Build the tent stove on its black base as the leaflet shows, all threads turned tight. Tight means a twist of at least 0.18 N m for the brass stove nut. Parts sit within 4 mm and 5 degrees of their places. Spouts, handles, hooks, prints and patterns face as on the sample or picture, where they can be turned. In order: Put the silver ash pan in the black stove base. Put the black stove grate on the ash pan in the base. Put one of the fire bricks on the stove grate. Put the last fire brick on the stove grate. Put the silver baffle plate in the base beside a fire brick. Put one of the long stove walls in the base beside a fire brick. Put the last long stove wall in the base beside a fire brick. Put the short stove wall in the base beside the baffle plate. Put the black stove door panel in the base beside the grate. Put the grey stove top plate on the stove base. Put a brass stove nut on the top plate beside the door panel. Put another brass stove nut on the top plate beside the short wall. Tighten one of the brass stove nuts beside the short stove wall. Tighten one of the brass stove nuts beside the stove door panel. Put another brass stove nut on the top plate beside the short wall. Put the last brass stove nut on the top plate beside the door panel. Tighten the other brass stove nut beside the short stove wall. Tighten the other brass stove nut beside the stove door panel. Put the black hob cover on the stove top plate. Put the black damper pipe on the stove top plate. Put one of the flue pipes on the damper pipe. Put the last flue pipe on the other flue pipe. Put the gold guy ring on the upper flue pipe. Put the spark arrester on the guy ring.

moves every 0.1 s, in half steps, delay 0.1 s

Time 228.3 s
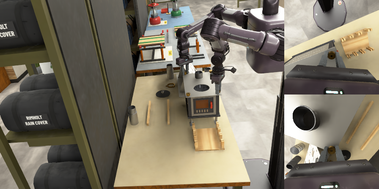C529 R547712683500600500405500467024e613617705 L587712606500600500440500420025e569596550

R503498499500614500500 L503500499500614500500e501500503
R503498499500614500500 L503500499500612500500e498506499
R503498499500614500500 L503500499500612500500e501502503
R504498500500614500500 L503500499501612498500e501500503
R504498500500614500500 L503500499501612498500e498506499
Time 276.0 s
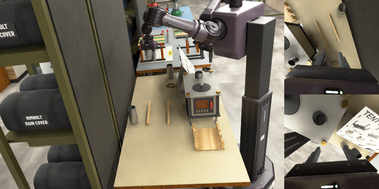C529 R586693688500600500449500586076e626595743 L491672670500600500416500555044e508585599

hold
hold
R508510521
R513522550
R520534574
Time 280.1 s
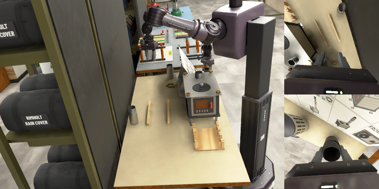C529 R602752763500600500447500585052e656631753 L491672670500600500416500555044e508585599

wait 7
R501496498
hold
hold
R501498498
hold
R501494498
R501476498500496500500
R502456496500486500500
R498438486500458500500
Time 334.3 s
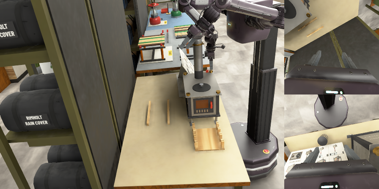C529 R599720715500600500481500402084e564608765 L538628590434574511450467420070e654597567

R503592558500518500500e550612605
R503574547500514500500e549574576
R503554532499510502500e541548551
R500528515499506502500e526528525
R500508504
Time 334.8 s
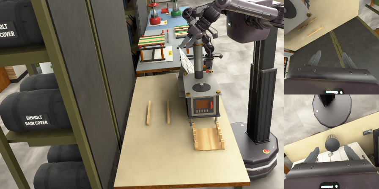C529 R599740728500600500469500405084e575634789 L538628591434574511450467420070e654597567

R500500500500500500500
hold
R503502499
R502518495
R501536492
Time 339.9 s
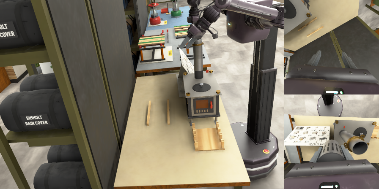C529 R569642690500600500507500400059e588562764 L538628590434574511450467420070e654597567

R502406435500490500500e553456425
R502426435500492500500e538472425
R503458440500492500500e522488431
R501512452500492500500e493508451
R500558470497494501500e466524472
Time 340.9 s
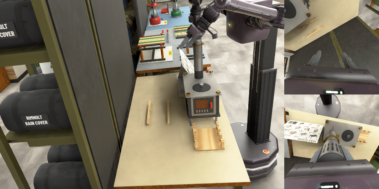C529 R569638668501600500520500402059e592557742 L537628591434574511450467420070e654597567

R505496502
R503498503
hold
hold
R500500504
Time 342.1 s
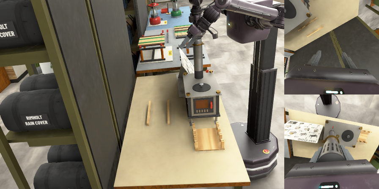C529 R569638668500600500520500402059e592557742 L538628590434574511450467420070e654597567

R503518503
R501520503
R501518503
R503512503
hold
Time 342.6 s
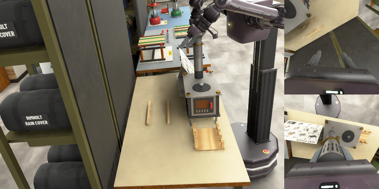C529 R569643668500600500520500402059e590559742 L538628590434574511450467420070e654597567

hold
hold
R503514503
R503526503
R500530504
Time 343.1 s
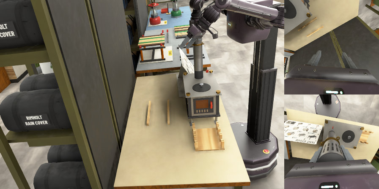C529 R569645668500600500520500402059e589560742 L538628590434574511450467420070e654597567

R502526505
R503516503
R503512503
R501508503
R501502503
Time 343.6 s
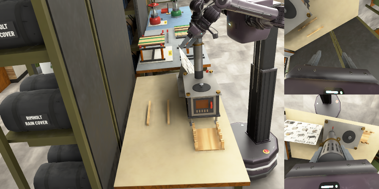C529 R569648668500600500520500402059e587561742 L538628591434574511450467420070e654597567

hold
hold
hold
R502502505500500500521
hold
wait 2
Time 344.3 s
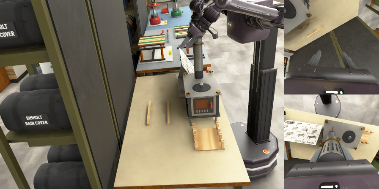C529 R569648668500600500520500402059e587561742 L538628590434574511450467420070e654597567

hold
hold
R504498502
hold
hold
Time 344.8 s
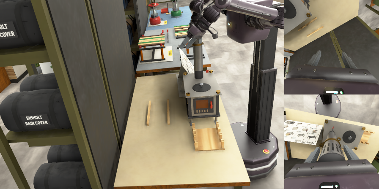C529 R569648668500600500520500402080e587561742 L538628590434574511450467420070e654597567

hold
hold
hold
R503498503
hold
R504498502
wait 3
R503476503
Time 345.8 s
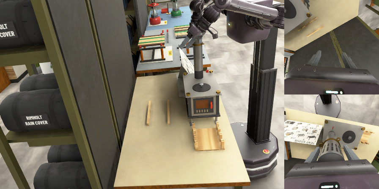C529 R569648668500600500520500402080e587561742 L538628590434574511450467420070e654597567

R503450503
R503432503
R505422504e543468493
R504420506
R502426514
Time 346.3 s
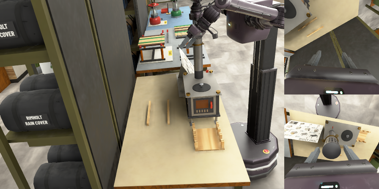C529 R570631668500600500520500402080e594556742 L538628590434574511450467420070e654597567

R502450545
R502474580
R502496608
R504508620
R505512618e518508593
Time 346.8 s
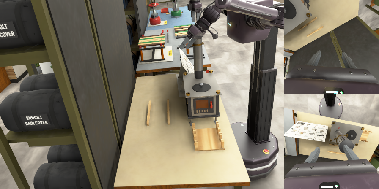C529 R570623686500600500520500402080e601551756 L538628590434574511450467420070e654597567

R507512608
R508510585
R506506562
R501502533
hold
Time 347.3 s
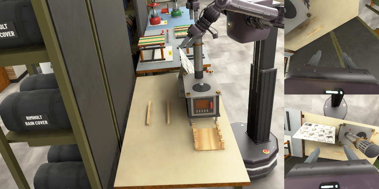C529 R571626710500600499520499402080e606555779 L538628590434574511450467420070e654597567

R502500501
hold
hold
hold
hold
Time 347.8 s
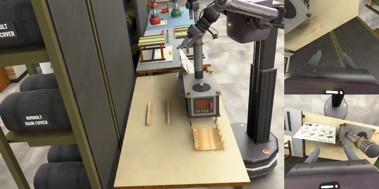C529 R570626710500600500520500402080e606555779 L538628590434574511450467420070e654597567

hold
hold
hold
R503500503
hold
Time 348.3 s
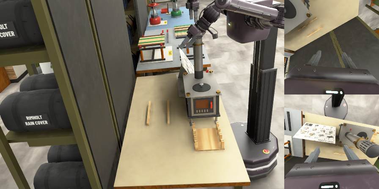C529 R570626710500600500520500402080e606555779 L538628590434574511450467420070e654597567

hold
hold
hold
hold
hold
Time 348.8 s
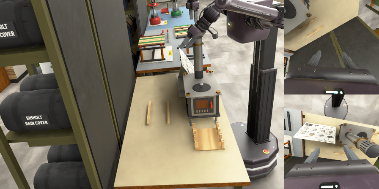C529 R570626710500600500520500402080e606555779 L538628590434574511450467420070e654597567

done
